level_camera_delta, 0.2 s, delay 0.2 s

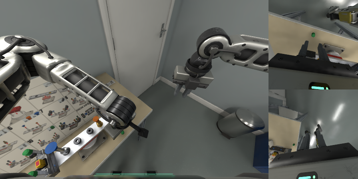R 200 305 243, 0 100 0, 96 0 -26, 24. L -61 418 137, -13 98 11, -66 -1 -75, 34. Base. Head 0 49. Camera 1357, 0 75 66, 100 0 0

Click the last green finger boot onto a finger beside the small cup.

R500500500 L500531499500500499500 B500500500 E500500
